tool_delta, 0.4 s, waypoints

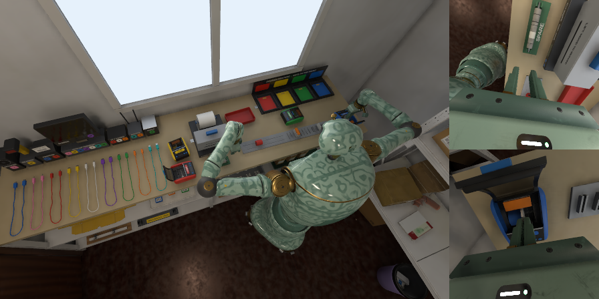R 877 1157 852, 0 100 0, -94 0 -33, 3. L 72 1046 528, 0 100 -1, -30 1 95, 23. Base. Camera 2043, 3 89 45, 100 -3 0

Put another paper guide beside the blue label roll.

R501500511500500500497 L500500500 B500500500
